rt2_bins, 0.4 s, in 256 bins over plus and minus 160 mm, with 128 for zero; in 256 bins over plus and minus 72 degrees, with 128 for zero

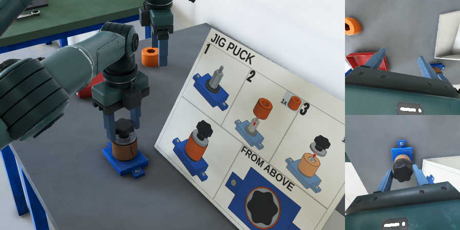R 419 98 939, 0 1 -100, 81 58 0, 53. L 520 325 998, 0 0 -100, 8 -100 0, 88. Base. Camera 416 -657 1520, 11 80 -59, 99 -13 2

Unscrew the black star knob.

0 128 128 128 128 128 104 224 128 128 128 128 128 128 51 128 128 128
